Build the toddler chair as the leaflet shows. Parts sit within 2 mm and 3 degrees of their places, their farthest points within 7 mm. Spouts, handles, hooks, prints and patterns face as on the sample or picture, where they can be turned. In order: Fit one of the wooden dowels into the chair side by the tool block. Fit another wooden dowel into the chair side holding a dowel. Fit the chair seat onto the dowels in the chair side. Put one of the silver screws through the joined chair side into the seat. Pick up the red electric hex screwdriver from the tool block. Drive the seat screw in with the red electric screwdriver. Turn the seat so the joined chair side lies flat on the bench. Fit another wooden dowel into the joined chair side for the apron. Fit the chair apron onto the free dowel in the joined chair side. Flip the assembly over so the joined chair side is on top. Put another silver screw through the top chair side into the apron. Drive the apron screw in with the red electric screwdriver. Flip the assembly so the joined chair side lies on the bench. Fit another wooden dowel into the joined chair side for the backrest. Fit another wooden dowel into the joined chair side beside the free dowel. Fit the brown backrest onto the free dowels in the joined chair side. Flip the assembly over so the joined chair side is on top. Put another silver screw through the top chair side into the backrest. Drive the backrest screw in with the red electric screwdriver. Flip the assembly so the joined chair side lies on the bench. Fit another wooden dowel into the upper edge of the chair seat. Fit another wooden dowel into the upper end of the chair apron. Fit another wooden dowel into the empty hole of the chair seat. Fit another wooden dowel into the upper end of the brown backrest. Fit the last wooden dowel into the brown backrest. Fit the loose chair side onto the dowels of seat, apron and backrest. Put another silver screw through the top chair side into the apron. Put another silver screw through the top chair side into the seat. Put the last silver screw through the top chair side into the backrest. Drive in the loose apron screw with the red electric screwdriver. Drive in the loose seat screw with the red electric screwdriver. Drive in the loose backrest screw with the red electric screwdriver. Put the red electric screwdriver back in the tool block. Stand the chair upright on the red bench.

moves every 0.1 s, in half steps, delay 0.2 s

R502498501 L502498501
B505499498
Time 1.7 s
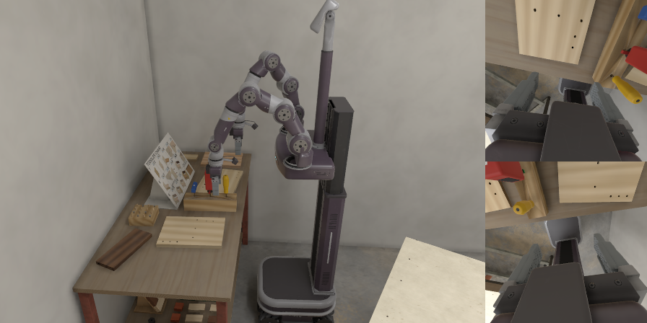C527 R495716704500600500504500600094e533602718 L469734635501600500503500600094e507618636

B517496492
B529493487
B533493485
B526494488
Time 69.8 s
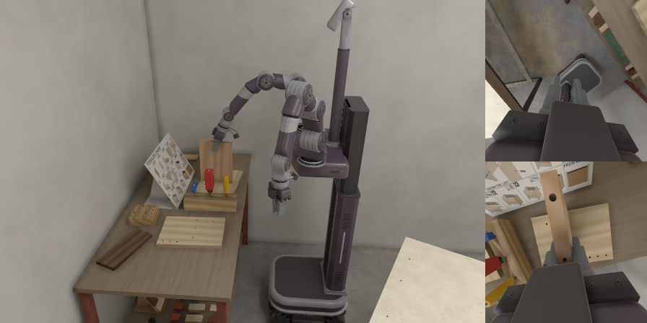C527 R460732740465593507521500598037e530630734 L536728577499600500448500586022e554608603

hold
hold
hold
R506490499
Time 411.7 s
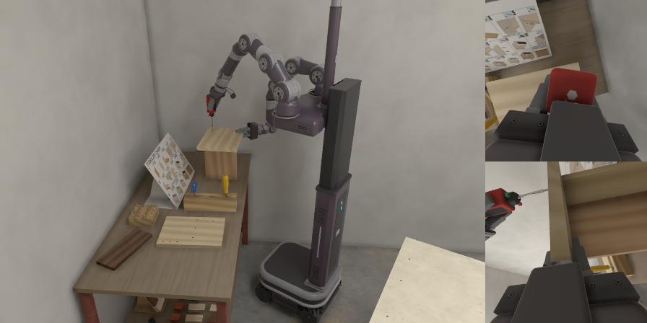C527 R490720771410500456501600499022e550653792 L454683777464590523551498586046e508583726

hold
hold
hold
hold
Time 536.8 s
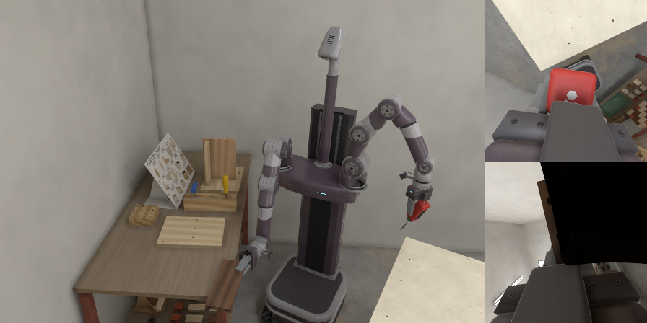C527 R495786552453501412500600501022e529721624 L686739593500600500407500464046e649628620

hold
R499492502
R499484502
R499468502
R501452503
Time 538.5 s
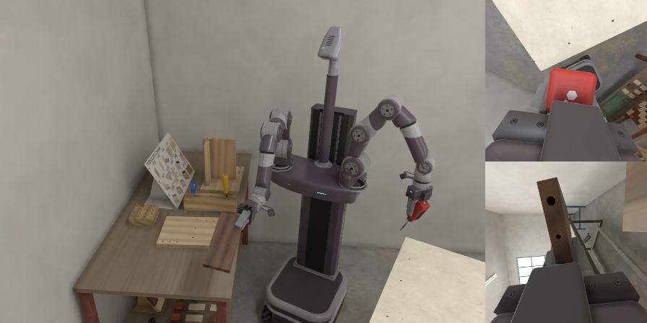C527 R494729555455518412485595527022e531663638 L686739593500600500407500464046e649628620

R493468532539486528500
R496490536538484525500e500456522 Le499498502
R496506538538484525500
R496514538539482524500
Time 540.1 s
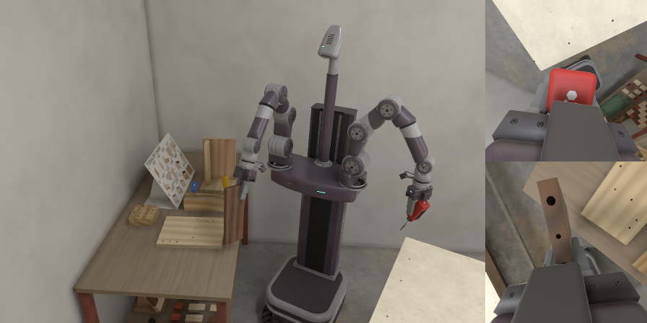C527 R497726606480592468433511574022e537628667 L686739594500600500407500464046e649628620

R527514583532478485500
R526526570526472486500
R521534552518476491500
R514538536513482494500
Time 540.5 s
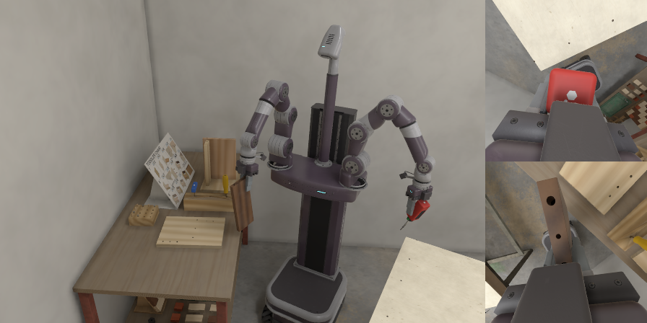C527 R504728625495600492426502567022e538626671 L686739594500600500407500464046e649628620

R507534522508490496500
R502526508
R501514503
Re488488482
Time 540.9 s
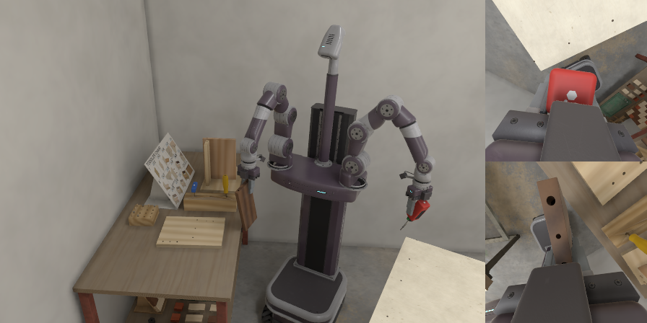C527 R507735632499600500418500558022e536627669 L686739594500600500407500464046e649628620

Re488486485
hold
hold
R497484501
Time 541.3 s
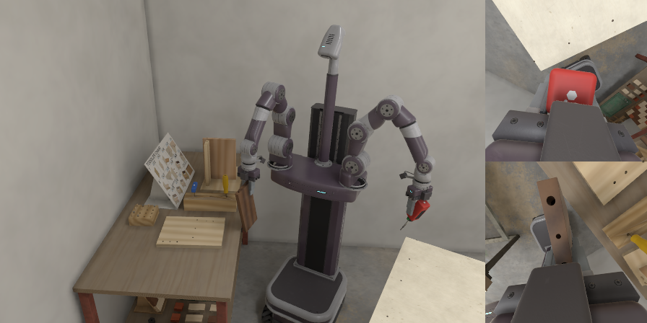C527 R507737632500600500418500558022e534626666 L686739594500600500407500464046e649628620

R499470502
R499458502
R499450502
R500454500
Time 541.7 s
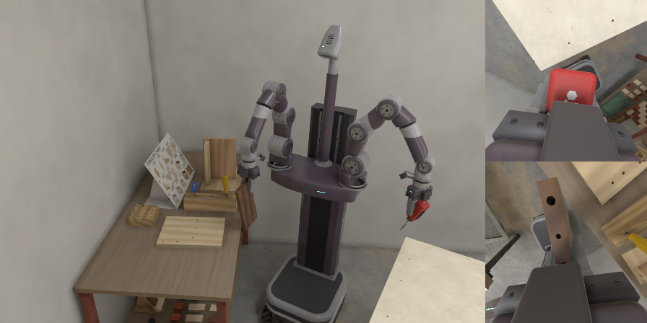C527 R507733632500600500418500558022e535625668 L686739594500600500407500464046e649628620

R500466500
R497482501
hold
hold
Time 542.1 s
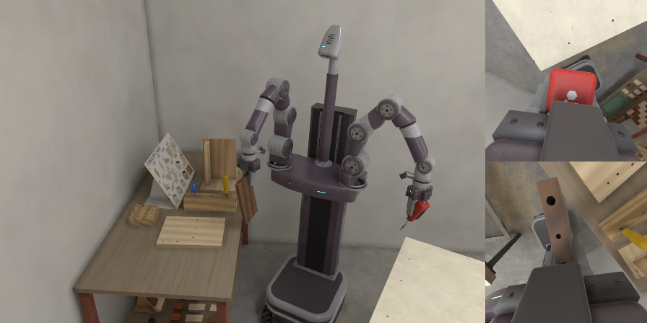C527 R507725632500600500418500558022e539623673 L686739594500600500407500464046e649628620

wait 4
R500498500
Re494494494
hold
hold
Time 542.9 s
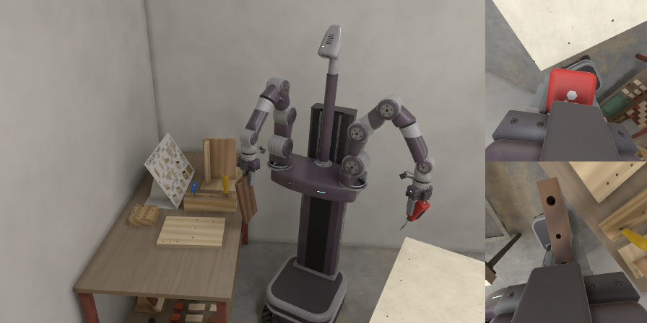C527 R507725632500600500418500558022e539623673 L686739594500600500407500464046e649628620

hold
R499496502 L499494502
R499488502 L499488502e501490498
R499478502 L499478502e503478499
R499470502e498468499 L499468502e500470500
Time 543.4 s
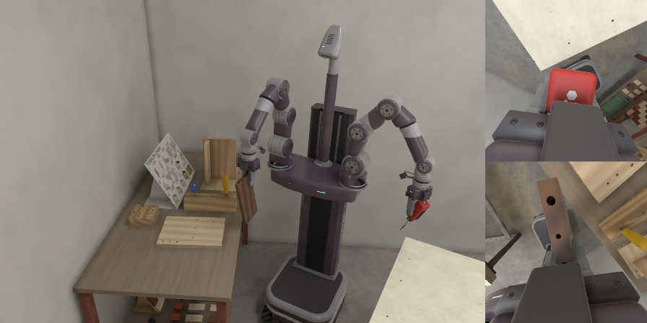C527 R507725632500600500418500558022e539622673 L686739594500600500407500464046e649628620

R499462502e498460499 L499458502e500460500
R499450502e498452499 L500450500e500452500
R499444502e502448501 L499444502e499448502
R499438502e506450506 L499436502e491446506
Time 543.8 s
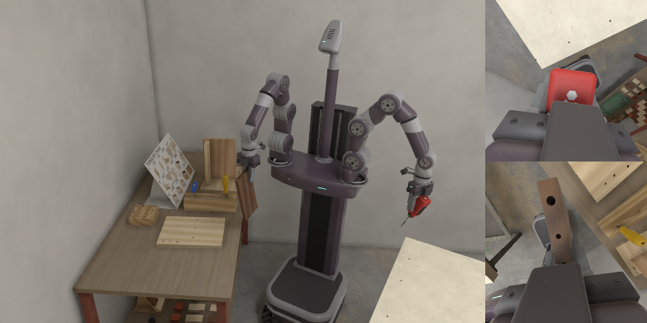C527 R507720632500600500418500558022e539616673 L686734594500600500407500464046e649621620

R499442502e506452506 L499440502e492450504
R497452501e502456501 L500450500e499454502
R500456500e500458500 L500456500e500458500
R500454500e502458501 L499456502e499458502
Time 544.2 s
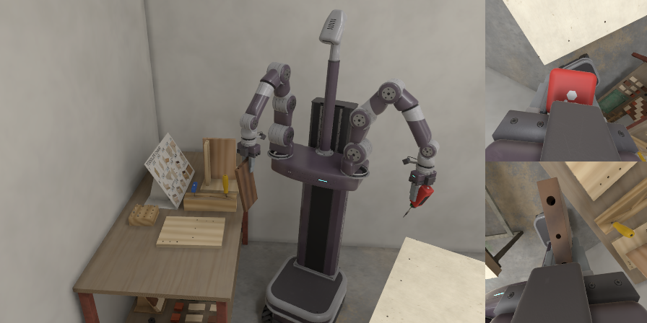C527 R507706632500600500418500558022e540605673 L686720594500600500407500464046e648610621

R499458502e500458500 L499456502e500458500
R499458502e498458499 L499456502e500458500
R499456502e500456500 L499454502e500458500
R497454501e500456500 L499454502e500456500
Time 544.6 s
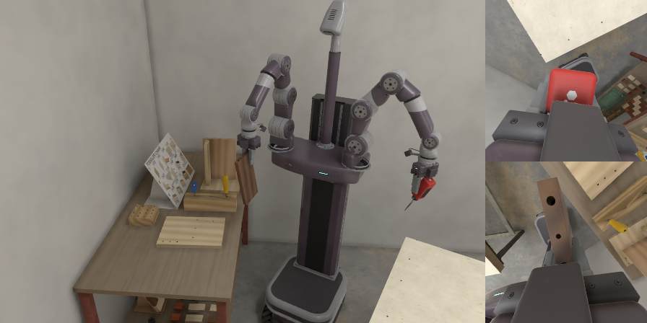C527 R507697632500600500418500558022e540595673 L686710594500600500407500464046e648601620

R499452502e502456501 L500452500e499454502
R499454502e502456501 L499454502e500456500
R499456502e500456500 L499454502e500456500
R499454502e500456500 L499452502e499456502
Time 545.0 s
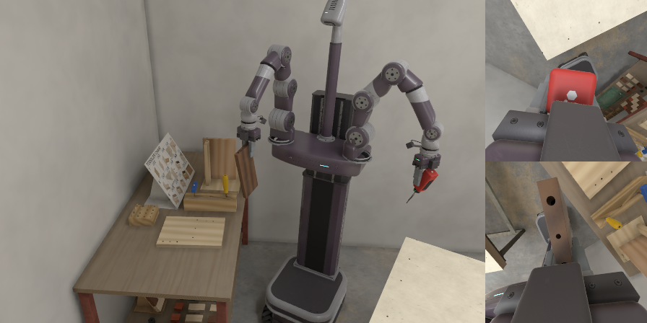C527 R507687632500600500418500558022e540586673 L686701594500600500407500464046e648591620

R499452502e502456501 L499452502e497456501
R499454502e502456501 L499454502e499456502
R499456502e500458500 L499456502e500456500
R499462502e498458496 L500460500e504458498
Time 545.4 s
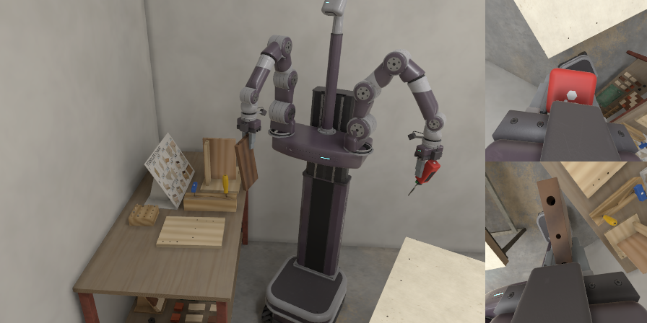C527 R507677632500600500418500558022e540576673 L686691594500600500407500464046e648581620

R497472501e494464494 L500470500e506464494
R497482501e496478495 L499482502e505480496
L497490501
hold
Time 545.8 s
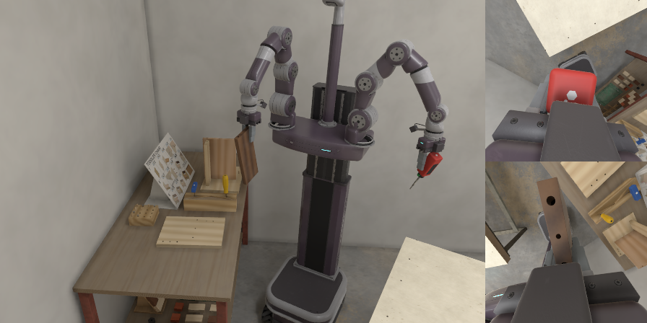C527 R507670632500600500418500558022e539567672 L686683594500600500407500464046e649572620

hold
R499496502
hold
B500500498
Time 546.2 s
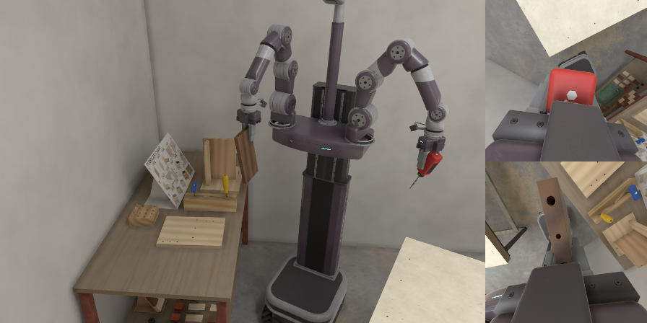C527 R506669632500600500418500558022e539566672 L686683593500600500407500465046e649572620

B498499489
B494497472
B490495455
B488494443
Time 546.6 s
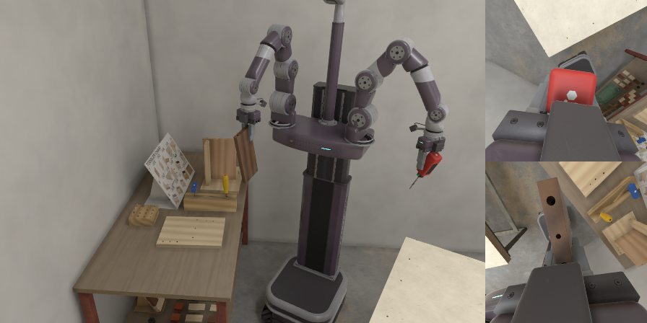C527 R506669634500600500420499560022e539566673 L684683591500600500406500467046e649572619

L499494509 B487494439
B488494441
B489495449
B492496464
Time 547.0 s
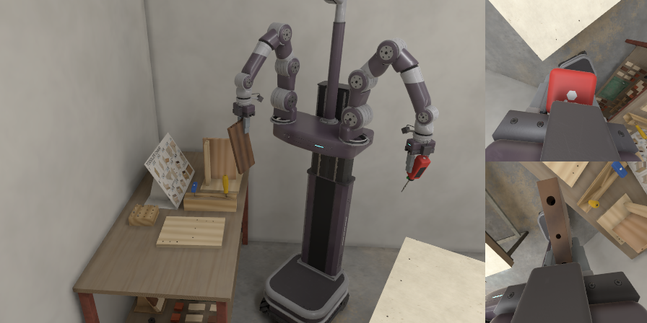C527 R501669657500600500431500573022e540566688 L670682584500600500401500483046e640572617

B496498482
B499498489
B497497479
B494494463
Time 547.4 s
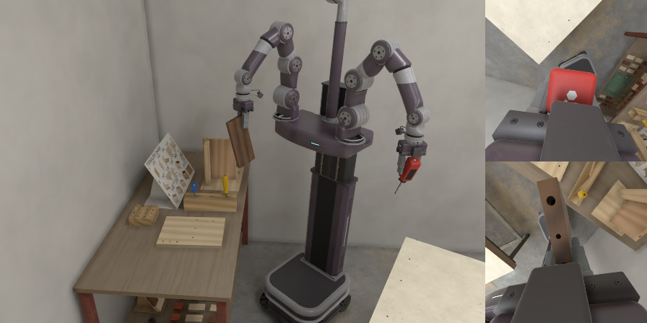C527 R501669669500600500439500579022e543566698 L662682581500600499400500493046e634572616

B491492449
B490490440
B490490439
B491491445
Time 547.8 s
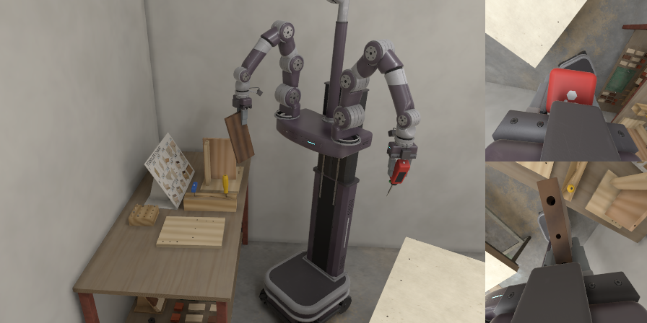C527 R500669684500600500449499586022e545566706 L649683576500600500400500505046e627572616

B492493456
B495496472
B498499487
B499498487
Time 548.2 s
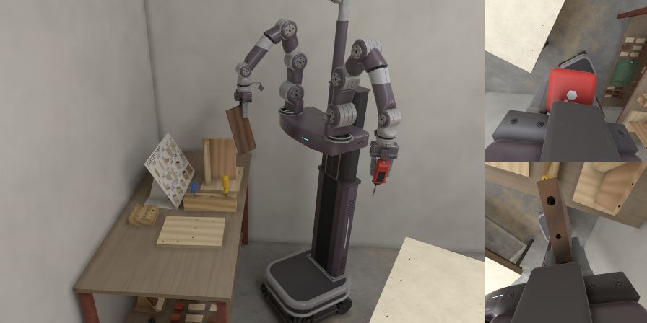C527 R502669705500600500463500593022e551566720 L633682576500600499402500521046e616572617

B497494472
B495490454
B493488443
B492488439
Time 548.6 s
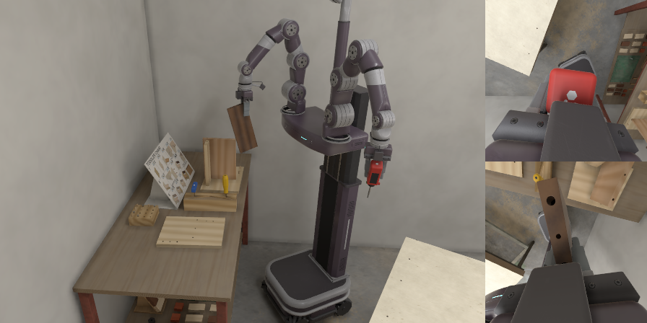C527 R504669712500600501469499595022e553566725 L625683574500600500404500527046e612572618

B493488441
B494490450
B496493466
B498497484
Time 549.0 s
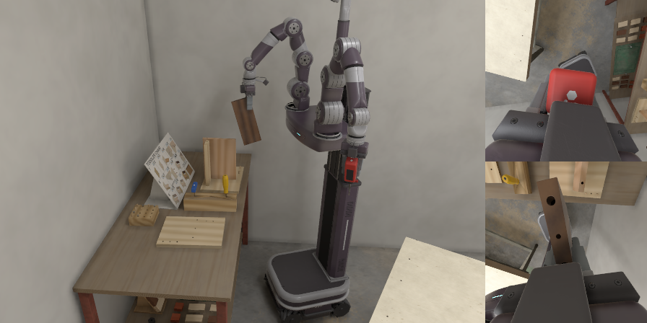C527 R510669736500600500487500599022e560566738 L604682579500600499410500544046e600572622

hold
hold
hold
hold
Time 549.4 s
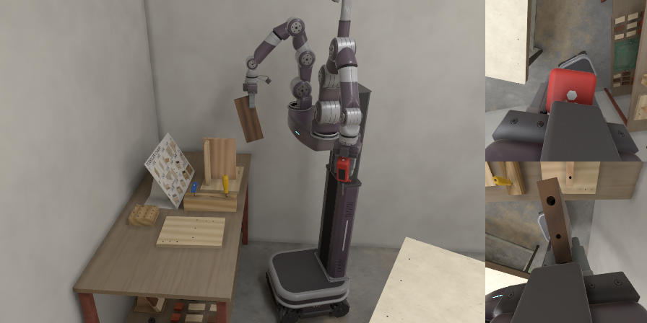C527 R512669741500600500491500600022e564566743 L600682580500600500412500548046e595572625

hold
R507504507499494502500
R513512509499488502500
R523524515496480502500
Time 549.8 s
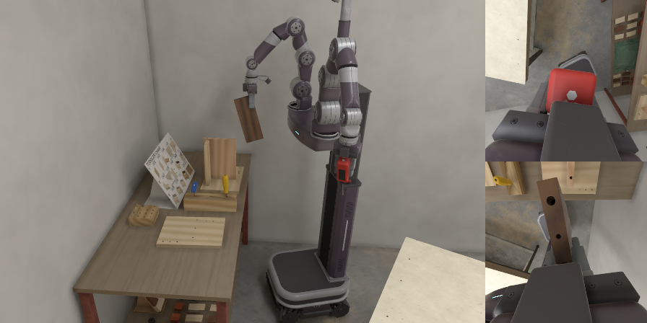C527 R512669741500600500490500600022e564566743 L600683579500600500412500548046e596572624

R531536523495470504500
R535548530496460507500
R536554536494454506500
R529556539494452506500
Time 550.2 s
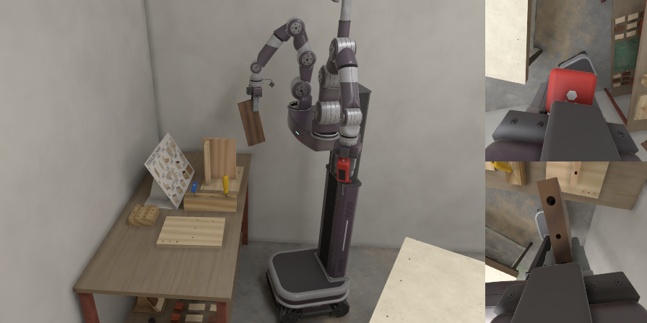C527 R517676745497600497472502596022e565566744 L600683579500600500412500548046e596572624

R518558541494452506500
R505558544494452506500
R492556548496452507500
R476556551494452508500
